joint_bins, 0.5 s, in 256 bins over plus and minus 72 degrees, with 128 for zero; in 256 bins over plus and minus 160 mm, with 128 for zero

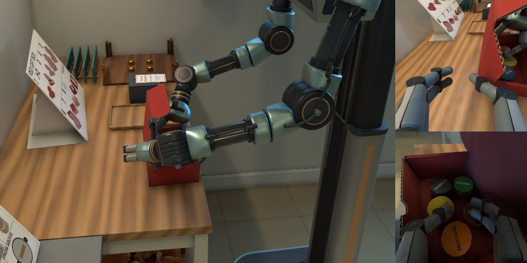R joints -3 -1 75 52 -58 -9, 457 -70 46, 34 68 -65, 93 -32 16, 33, tips 0 -25 145, 12 25 146, -12 24 147. L joints 12 6 69 65 -69 -12, 548 105 137, 31 -78 -54, -95 -23 -21, 29, tips 0 23 145, 12 -23 147, -12 -23 147. Torso joints 915. Base. Camera 572 1205 834, -14 -86 -50, -99 16 0

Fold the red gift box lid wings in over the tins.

128 128 128 128 128 128 84 128 127 128 128 128 128 128 129 127 125 125 133 123 116 131 64 128 129 128 128 128 128 128 128 128 128 128 128 128
